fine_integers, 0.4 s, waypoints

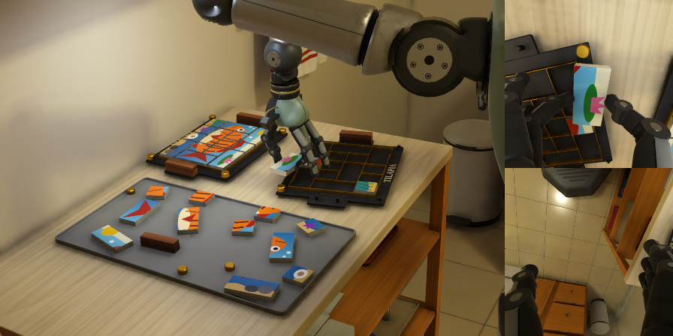R 404 73 1057, 0 0 -100, 0 100 0, 126, tips 0 -75 145, 23 74 147, 0 74 147, -23 74 147. L 379 534 911, -1 -2 -100, 35 94 -2, 36, tips 0 28 145, 23 -78 145, 0 -25 146, -23 -78 145. Base. Camera -1057 202 1632, 86 25 -45, 25 -97 -6
40421,7262,105677,5,-31406,55,12610,0,-7530,14509,2303,7362,14674,0,7362,14674,-2303,7362,14674,37862,53436,91054,-5575,-30802,281,3604,0,2838,14458,2303,-7769,14519,0,-2536,14637,-2303,-7763,14505,0,0,0

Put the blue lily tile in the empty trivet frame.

40495,7183,105656,6,-31407,36,12610,0,-7528,14510,2303,7361,14675,0,7361,14675,-2303,7361,14675,47041,50457,91108,-2590,-31199,286,2105,0,2011,14263,2303,-7759,14527,0,-1238,14244,-2303,-7759,14499,-5,5,1
